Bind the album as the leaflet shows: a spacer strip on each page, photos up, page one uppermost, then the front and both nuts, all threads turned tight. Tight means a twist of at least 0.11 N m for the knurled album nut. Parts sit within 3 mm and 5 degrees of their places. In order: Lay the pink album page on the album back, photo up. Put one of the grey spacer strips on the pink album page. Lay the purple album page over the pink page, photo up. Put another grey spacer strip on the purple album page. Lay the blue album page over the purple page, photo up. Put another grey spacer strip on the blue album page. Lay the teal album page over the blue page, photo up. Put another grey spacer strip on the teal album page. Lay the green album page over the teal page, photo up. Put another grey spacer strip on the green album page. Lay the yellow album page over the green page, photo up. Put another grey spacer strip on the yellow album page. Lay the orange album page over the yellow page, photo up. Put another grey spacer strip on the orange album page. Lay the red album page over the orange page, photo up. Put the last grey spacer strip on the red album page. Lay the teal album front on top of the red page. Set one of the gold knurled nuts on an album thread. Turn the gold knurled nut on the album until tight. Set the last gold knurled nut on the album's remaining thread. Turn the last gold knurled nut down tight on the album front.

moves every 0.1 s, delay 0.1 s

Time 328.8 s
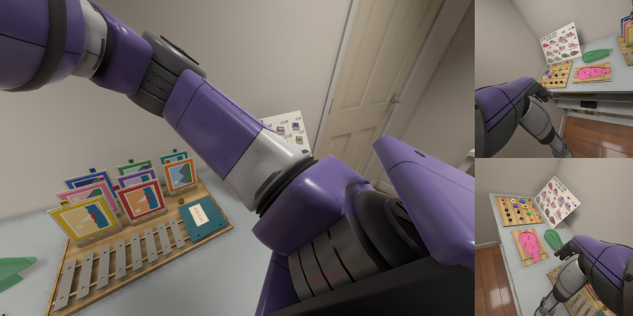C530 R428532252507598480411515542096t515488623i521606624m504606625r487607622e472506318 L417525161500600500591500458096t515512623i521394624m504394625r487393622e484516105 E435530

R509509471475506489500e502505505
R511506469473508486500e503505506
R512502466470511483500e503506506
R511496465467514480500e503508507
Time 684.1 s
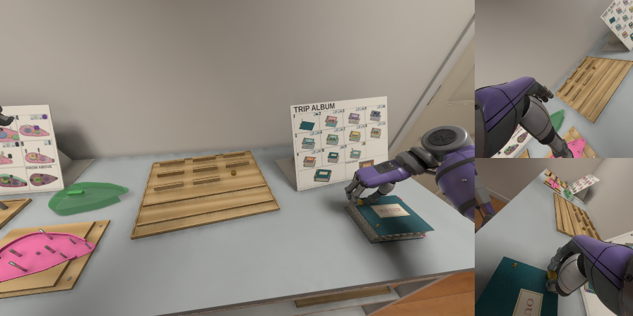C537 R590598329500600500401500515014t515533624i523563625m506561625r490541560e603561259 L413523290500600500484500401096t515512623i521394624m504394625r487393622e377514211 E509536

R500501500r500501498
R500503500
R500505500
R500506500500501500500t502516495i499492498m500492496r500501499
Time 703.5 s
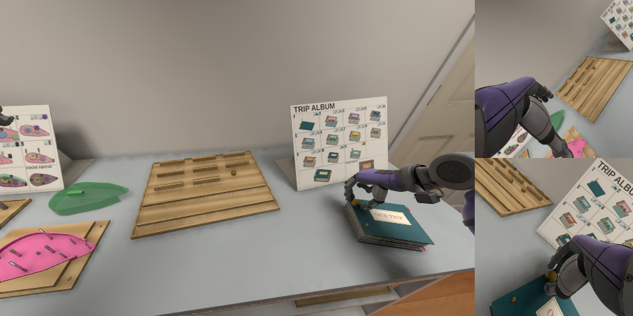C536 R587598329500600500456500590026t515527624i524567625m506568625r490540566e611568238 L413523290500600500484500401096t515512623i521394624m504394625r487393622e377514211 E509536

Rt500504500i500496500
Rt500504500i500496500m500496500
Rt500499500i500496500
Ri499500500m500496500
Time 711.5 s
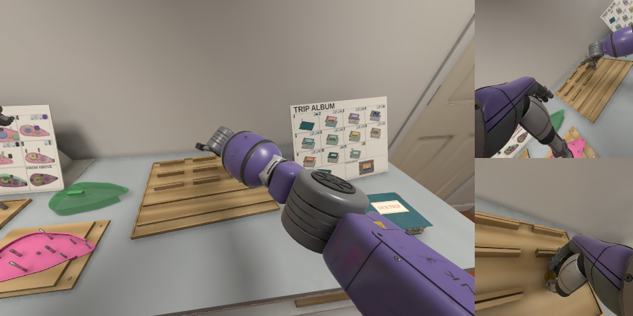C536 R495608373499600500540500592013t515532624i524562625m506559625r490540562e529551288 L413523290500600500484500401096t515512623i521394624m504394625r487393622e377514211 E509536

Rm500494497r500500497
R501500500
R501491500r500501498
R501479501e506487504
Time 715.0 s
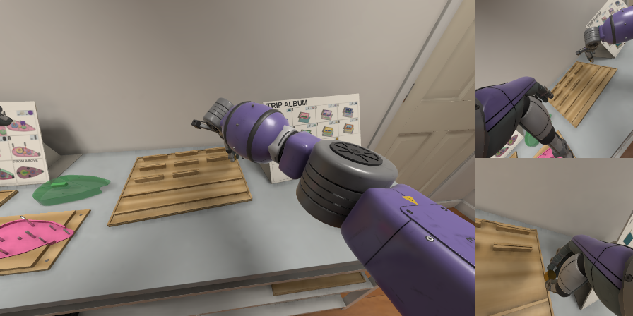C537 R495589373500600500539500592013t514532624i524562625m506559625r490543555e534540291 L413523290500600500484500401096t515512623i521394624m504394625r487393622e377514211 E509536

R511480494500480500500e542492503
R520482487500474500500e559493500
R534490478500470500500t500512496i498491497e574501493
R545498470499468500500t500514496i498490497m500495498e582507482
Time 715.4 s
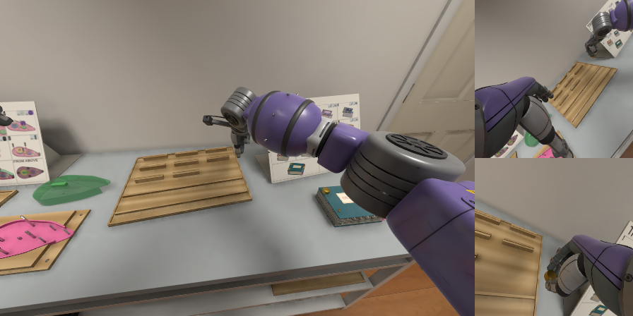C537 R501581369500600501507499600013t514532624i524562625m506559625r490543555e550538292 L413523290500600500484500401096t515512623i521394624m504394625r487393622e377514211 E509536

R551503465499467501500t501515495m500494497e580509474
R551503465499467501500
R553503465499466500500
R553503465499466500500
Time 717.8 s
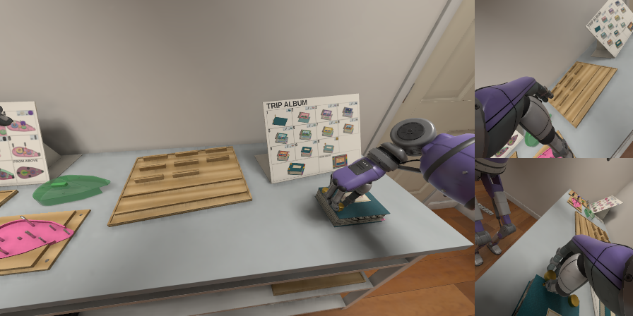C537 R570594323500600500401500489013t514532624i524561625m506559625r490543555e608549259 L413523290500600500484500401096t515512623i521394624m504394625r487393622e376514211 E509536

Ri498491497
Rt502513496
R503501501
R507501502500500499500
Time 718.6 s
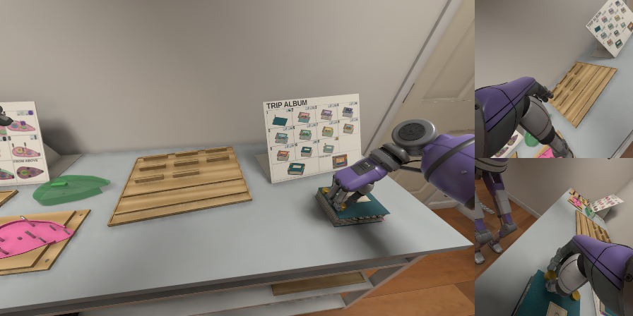C537 R572595324500600500401500489013t514532624i523561625m506559625r490543555e607549259 L413523290500600500484500401096t515512623i521394624m504394625r487393622e376514211 E509536

R500504500
R500503500
R500503500
R500503500
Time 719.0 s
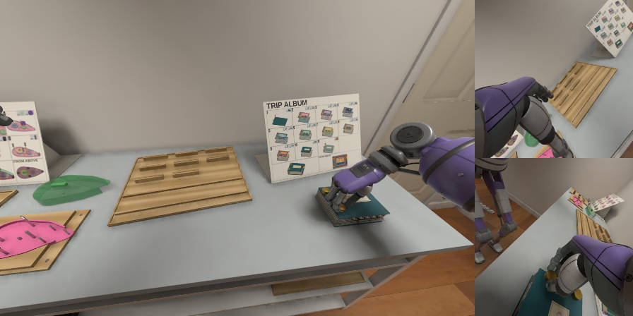C537 R572597324501600500401501489013t514532624i523561625m506559625r490543555e607550259 L413523290500600500484500401096t515512623i521394624m504394625r487393622e376514211 E509536

R500503500
Rt502515496i499490497m500495499
Rt502515495m500495498
hold
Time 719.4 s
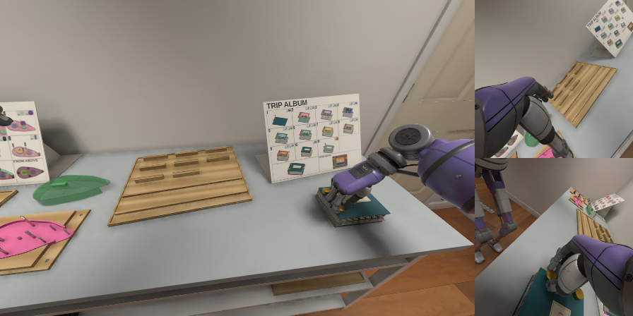C537 R572598324501600500401500489013t514532624i524561625m506558625r490543555e607550259 L413523290500600500484500401096t515512623i521394624m504394625r487393622e376514211 E509536

Rt502516495
Rt502513496i498491497m500496499
Rt501510497i498492497m500498499
hold
R501500499501509500500t501505499i499496499m500499500
R501500498501524500500t500501500i501500500e516497477
R502500498500538500500m500499500
R501500498500548500500i500499500
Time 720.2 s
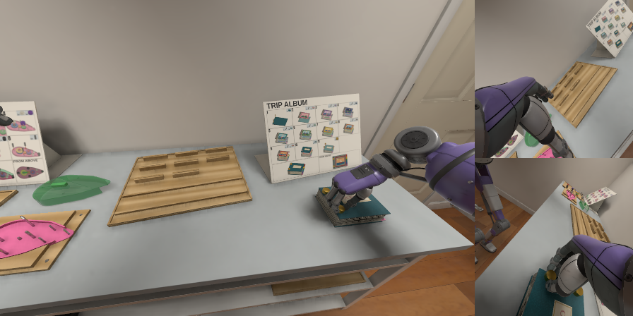C537 R572597324501600501400501506015t514531624i524562625m506560625r490543555e610550254 L413523290500600500484500401096t515512623i521394624m504394625r487393622e377514211 E509536

R500500498500551501500
R499500498501548501500
R499500499501545501500e510490478
R499500499501545501500t502503499m500498499
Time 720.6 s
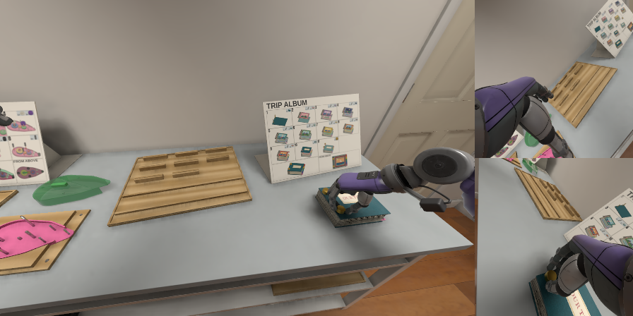C536 R572598323501600500428501569016t513531625i524562625m506560626r490543555e618548240 L413523290500600500484500401096t515512623i521394624m504394625r487393622e376514211 E509536

R498500499500544500500i500498499e500508495
R498500500500545500500m500497498
R499499501501550500500t502504499e492518513
R499499501501549500500t503503499i499501500m500498499r500497507
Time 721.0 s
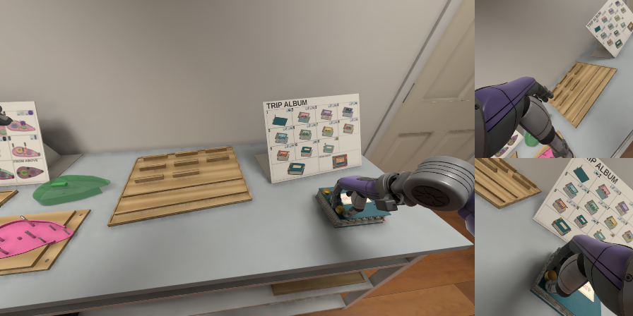C536 R572598323501600499486501599015t513530624i524561625m507560625r490543555e618549237 L413523290500600500484500401096t515512623i521394624m504394625r487393622e376514211 E509536

R499499501501545500500t502507499i499499500r500497510
R499499501501534499500t501504499r500499503
R499499500501516499500t499500500i500498500m500501500r500503494
R500500500500497499500t499498500i501499499m500502500r500503493
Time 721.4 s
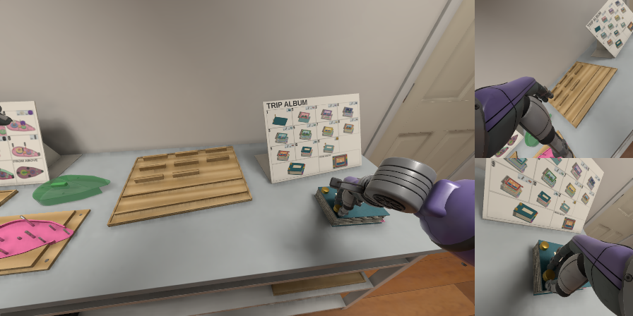C537 R572597323500600500548500588014t514532624i524563625m507558624r490541563e613555246 L413522290500600500484500401096t515512623i521394624m504394625r487393622e376514211 E509536

R501500500499479500500t500497500i501500499m500503500r500502496
R500500500499465500500t500497500i500502499m500503500
R500500499500455500500t500496500i500502500m500503500e514484474
R501500499500450500500m500503500
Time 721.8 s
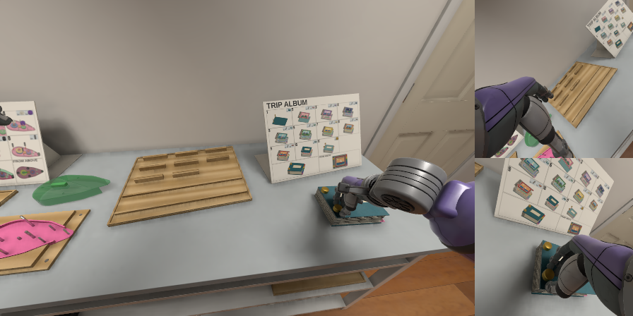C537 R572597323501600499524500597019t513529624i525565625m507561624r490544556e616553242 L413522290500600500484500401096t515512623i521394624m504394625r487393622e376514211 E509536

R501500500500452501500e507485489
R500500500500455501500
R501499501501455501500
R501499501500454501500i499499499
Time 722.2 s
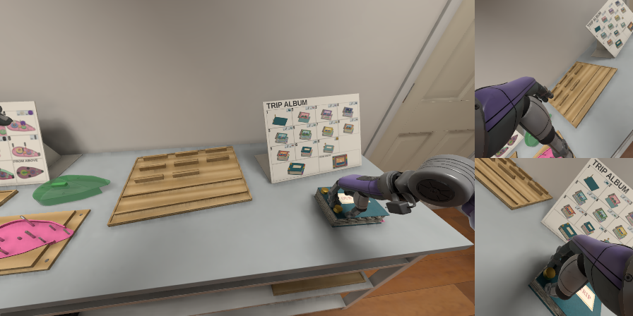C537 R572598323501600499455501589024t513526624i525567625m507564624r490544556e619548237 L413523290500600500484500401096t515512623i521394624m504394625r487393622e376514211 E509536

R501500501500453501500i499498499
R500500501500449500500
R500500501500449500500t502505500i499501500m500497501r500496510
R499500500500455500500i499502501
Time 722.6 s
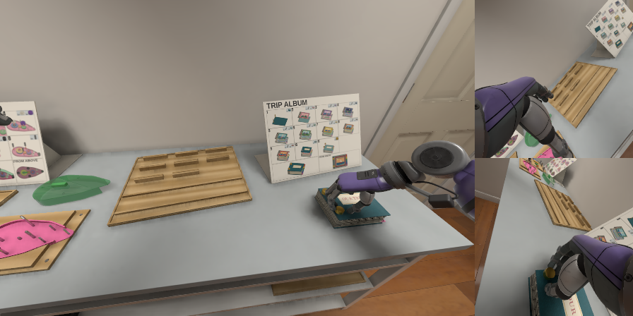C536 R572598323501600500407500537024t513526624i524567625m507564624r490544556e614551246 L413522290500600500484500401096t515512623i521394624m504394625r487393622e376514211 E509536

R499500500500468500500t502505500r500498508e483498528
R500499500500484499500i500499500
R501500500500503499500t501513496i499492498m499494497r500501499
R501501500500522499500t503524490i499486496m499488494r500500497
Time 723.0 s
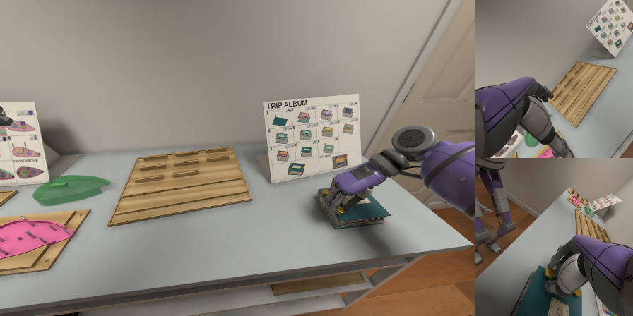C537 R572598323500600501401500490018t515531624i524569625m507561625r490540566e608551257 L413523290500600500484500401096t515512623i521394624m504394625r487393622e376514211 E509536

R501500500500537500500t503527488i498485496m499486494r500500497
R500499499500548500500t503521491m500493497r500500497
R499499499500551500500t505519492i497484495m500500501r500500497e520490463
R499500500501548501500t505514495i498486496m500499500r500500497
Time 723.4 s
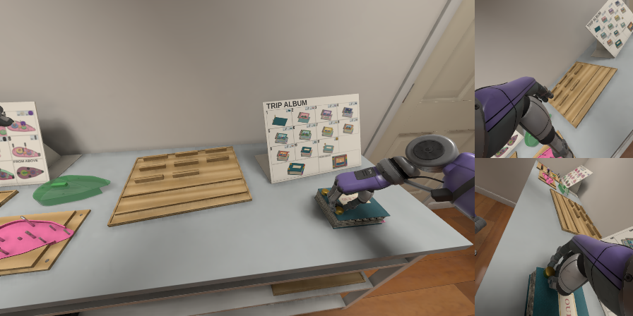C536 R572598323501600500408501538004t513540621i524567625m506549620r490540562e614551246 L413523290500600500484500401096t515512623i521394624m504394625r487393622e376514211 E509536

R499500500501544501500t505511497i498487497r500500497
R499500499501544500500t505508498i498489497m500501501r500501497
R499501499500543500500t504505499i498491498m500504502e500508494
R499501500500546501500t504502500i498493499m500505503r500501498e495518502
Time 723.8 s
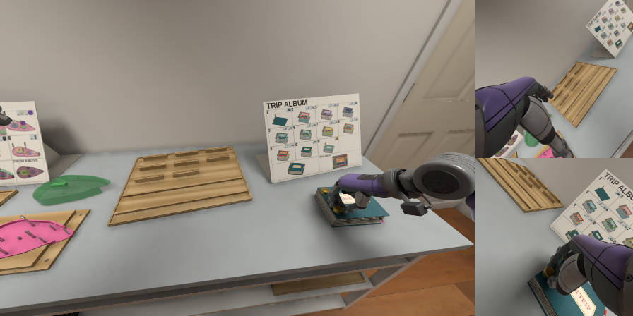C536 R572597323501600500453501588005t514538623i525567626m506549621r490541558e619547236 L413522290500600500484500401096t515512623i521394624m504394625r487393622e376514211 E509536

R499500501500551501500t504501500i498494499m500505503r500501499
R500500501501552500500t504501500i499496499
R500500501501547499500t503501500i499497499m501503501r500500501
R499501501500534499500t501501500i500499500m500501500
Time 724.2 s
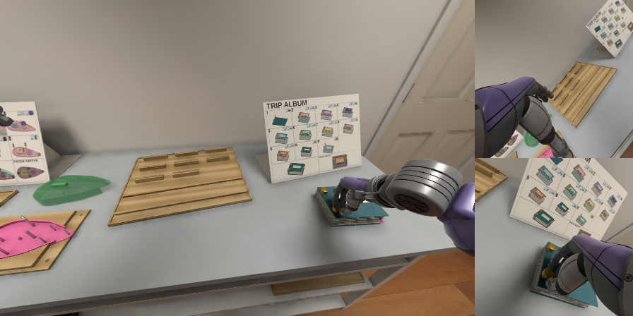C536 R572598323500600500522500597010t515535624i523565626m506555624r490542557e616555241 L413523290500600500484500401096t515512623i521394624m504394625r487393622e376514211 E509536

R499501501499515500500t499501500i500501501m500499500r500499500
R500501500499497500500t499500500i500503501r500500499
R501500500499479499500t499499500i500503500m500501500
R501501500499464499500t500498500i500503500m500502500
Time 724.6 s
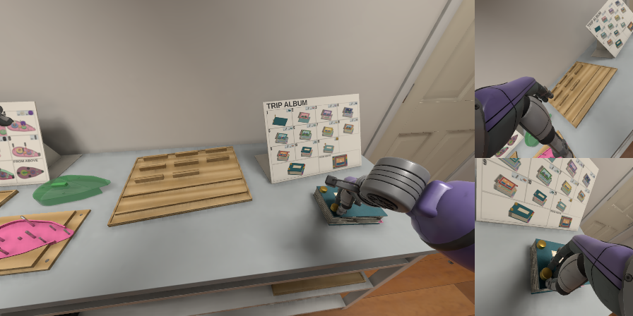C537 R572598323500600501547499588011t515534624i523565626m506555624r490542557e612558246 L413523290500600500484500401096t515512623i521394624m504394625r487393622e376514211 E509536

R501501499499453500500t500493500i500505500m500510500r500499503
R501500499500449501500i500503500r500499505e513480479
R501500500500450501500m500508501r500499505
R502499501500453501500i500498499r500499506
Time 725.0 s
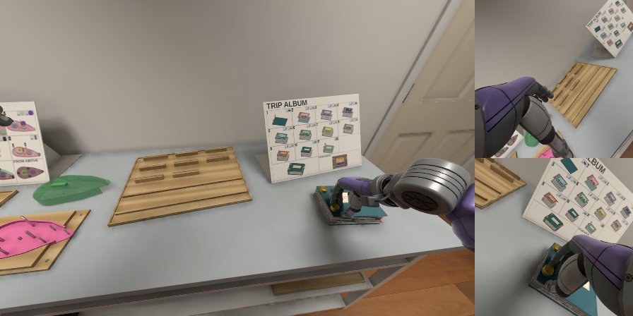C536 R572598323501600499485501599024t515529624i523572626m506563624r490541559e618552237 L413523290500600500484500401096t515512623i521394624m504394625r487393622e376514211 E509536

R501499501500454501500i501497499
R501499501500454501500r500500503
R500500500500452500500
R500500500500449500500r500500501e483506535
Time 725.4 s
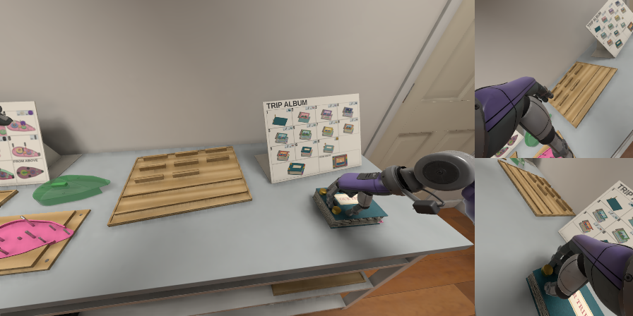C536 R572598323501600500425501566026t515527624i524570625m506566625r490540565e617551240 L413523290500600500484500401096t515512623i521394624m504394625r487393622e376514211 E509536

R500500501500451500500t500504500i499500500m500495500
R500500501500456500500
R500500500500470500500t500504500
R500500500500487500500t501502499i500498499m500499499
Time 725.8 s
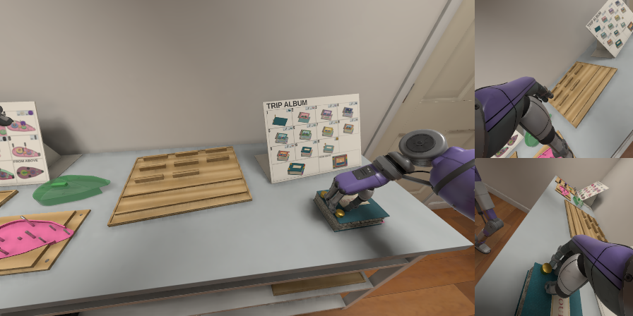C537 R572598323500600500400500501022t515530624i524571625m506563625r490540566e609553255 L413523290500600500484500401096t515512623i521394624m504394625r487393622e376514211 E509536

Rt502514495i499491498m500494497r500501498
Rt503526489i499485496m500488494r500500497
Rt504531485i498482495m499485493r500500497
Rt503520490m499491495r500500497
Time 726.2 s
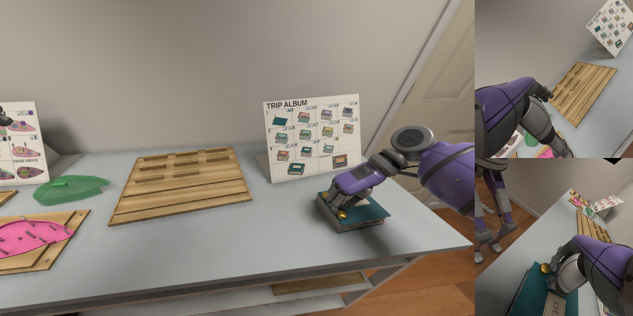C536 R572598323500600500401500489000t516544620i523564624m506556622r490541564e607554258 L413523290500600500484500401096t515512623i521394624m504394625r487393622e376514211 E509536

Rt501509496i499491498m500494498r500500497
Rt500501501i500494499m501501502r500500497
Rt497478508i501503502m501512506r500500505
Ri501502502
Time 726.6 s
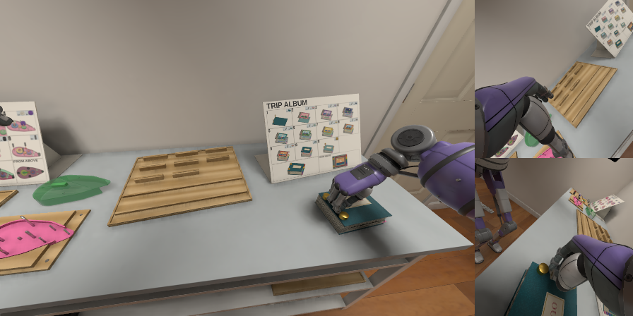C536 R572598323500600500401500489000t518553617i523560624m506549620r490540561e607553258 L413523290500600500484500401096t515512623i521394624m504394625r487393622e376514211 E509536

Rt497479506i501504502m500513504
Rt499485502i500509501m500512502
Ri500508500m500509501
Ri500505499
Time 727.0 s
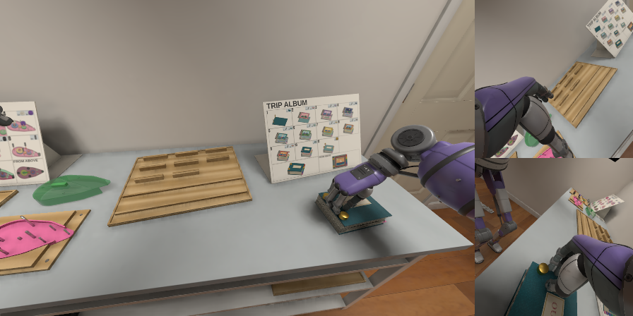C536 R572598323500600500401500489020t515530624i524565626m506564625r490540566e607553258 L413523290500600500484500401096t515512623i521394624m504394625r487393622e376514211 E509536

Ri500501499
hold
R500498500
R500492500
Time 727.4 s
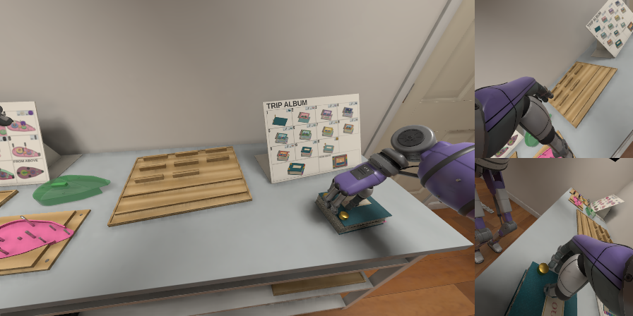C536 R572598323500600500401500489030t515524624i524570625m506570626r490540566e607553258 L413523290500600500484500401096t515512623i521394624m504394625r487393622e376514211 E509536

R500487500
R500487500e502491501
R500489500
R500493500
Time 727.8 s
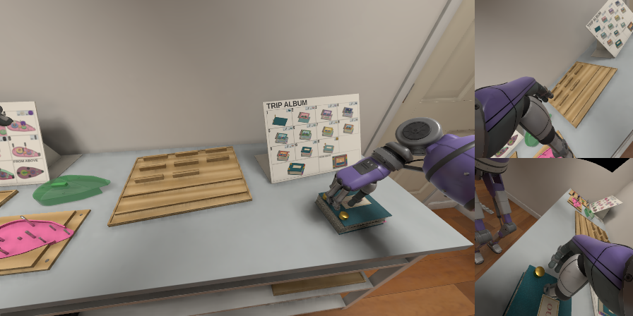C536 R572593323500600501401500489030t515524624i524570625m506570626r490540566e607551258 L413523290500600500484500401096t515512623i521394624m504394625r487393622e376514211 E509536

hold
hold
R500502494t500501500m500499499
R500504488t500502500m500498499
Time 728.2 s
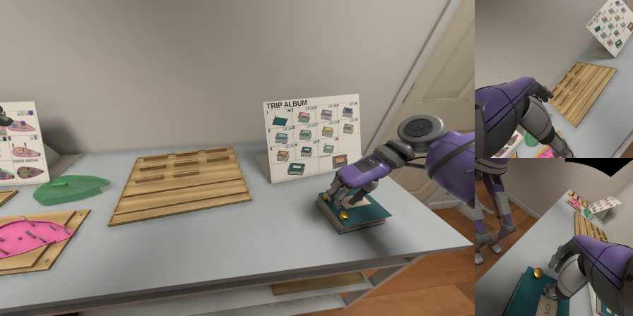C537 R572592323500600500401500489030t515524624i524570625m506570626r490540566e608550258 L413523290500600500484500401096t515512623i521394624m504394625r487393622e376514211 E509536

R500504486t501507499i500498500m500496499r500500498
R500503489t500501500i500501500m501500500r500500499
R500502494t500505499i500498500m500498500r500500499
Rt500497501i500499501m500502501r500500501
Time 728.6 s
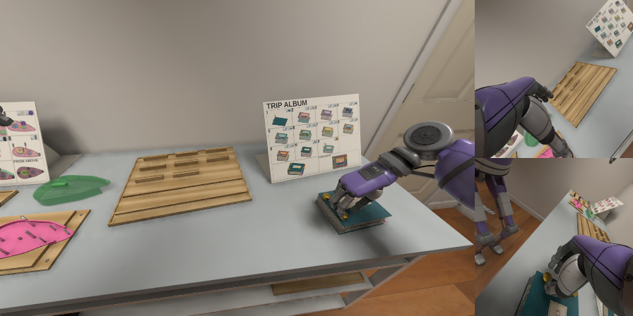C536 R572593318500600501401500489025t515528624i524569625m507567625r490540565e610551254 L413523290500600500484500401096t515512623i521394624m504394625r487393622e376514211 E509536

hold
hold
hold
R500505500
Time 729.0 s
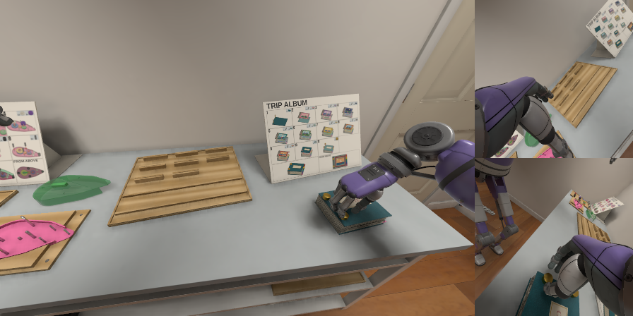C536 R572593318500600500401500489027t515526625i524568626m506568626r490540566e611551253 L413523290500600500484500401096t515512623i521394624m504394625r487393622e376514211 E509536

R500511500500500499500
R500511500
R500508500
R500504500
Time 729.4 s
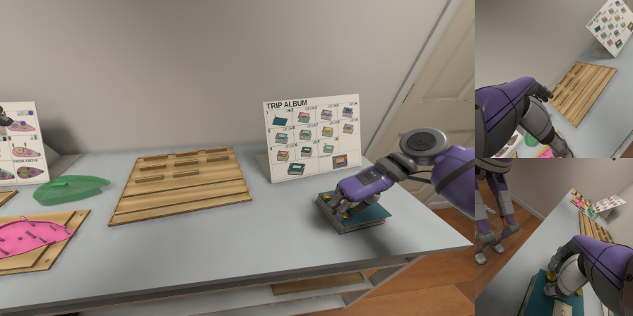C537 R572597318501600500401501489027t515526625i524568626m506568626r490540566e610552253 L413523290500600500484500401096t515512623i521394624m504394625r487393622e376514211 E509536

R500502500
hold
hold
Rt500504500i500495500m500497500
Rt500506500i500493500m500494500
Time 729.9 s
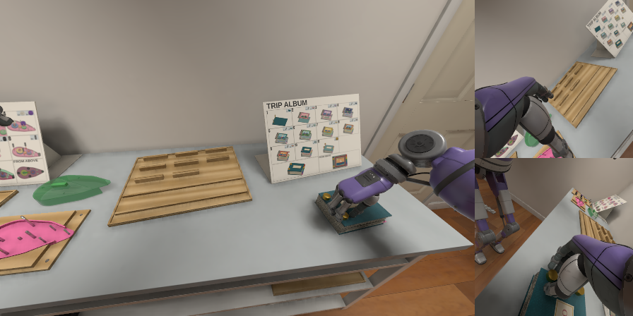C537 R572598318501600500401501489027t515526625i524568626m506568626r490540566e610553253 L413523290500600500484500401096t515512623i521394624m504394625r487393622e376514211 E509536

Rt500506500
Rt500501499i500497499m500499499
Rt500505498i499496498m500499498r500500499
Rt500502500i500497499m500497500r500499500
Rt500504499i499495499m500497500
Rt501512497i499491498m500494498r500500498
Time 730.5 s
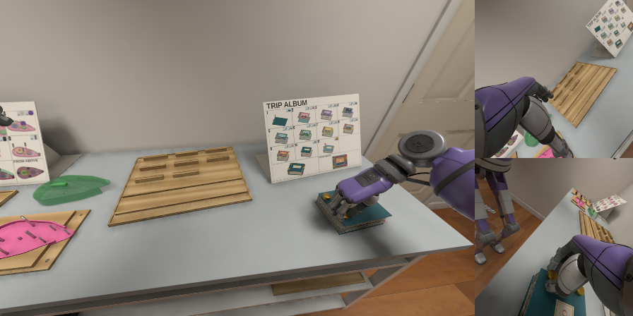C537 R572598318501600500401501489016t515532624i524563626m506563625r490540566e610553253 L413523290500600500484500401096t515512623i521394624m504394625r487393622e376514211 E509536

Rt501516495i498489497m500493497r500500497
R500500500500502500500t501512496i499492497m500495497r500500497
R500499500500512501500t501510497m500496498r500500497
R500499500500524501500t501508498i499494498m499497499r500500497
R500499499500534500500r500500497
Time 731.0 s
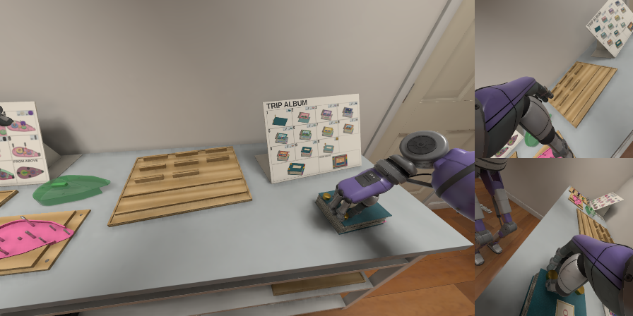C537 R572598318500600500400500497014t514533624i524562625m507562625r490540562e611553251 L413523290500600500484500401096t515512623i521394624m504394625r487393622e376514211 E509536

R500499499500541500500t503509498r500500497e517491467
R500499499500542500500t503510497i498493498m500496498r500501497
R500499499500543500500t503511497i498492498m500495498
R499499499501543501500r500501498
